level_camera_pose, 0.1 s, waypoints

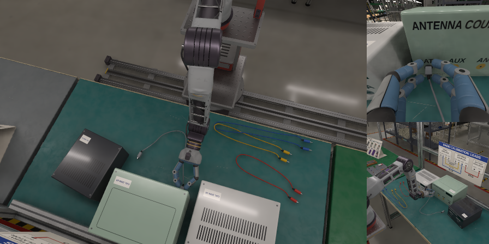R -59 1020 179, -28 36 -89, -95 0 30, 16, tips 18 -16 147, 18 16 146, -18 16 147, -18 -16 147. Base. Camera 1092, -5 91 41, 100 6 0
R485755295472536411405500530016t500500500i500500500m500500500r500500500 B500500500

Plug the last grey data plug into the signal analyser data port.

R485748306472537412405500530026t500495500i500506500m500504500r500496500
